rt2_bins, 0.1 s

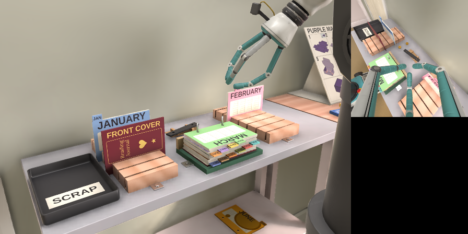R 517 -277 945, 43 49 -76, 48 -84 -27, 21, tips 0 -17 199, 14 8 200, -15 8 199. Base. Camera -93 255 1144, 81 -47 -35, -51 -86 -2

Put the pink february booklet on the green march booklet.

0 131 123 128 118 129 140 225 128 128 128 128 128 128 128 128 128 128 128 128
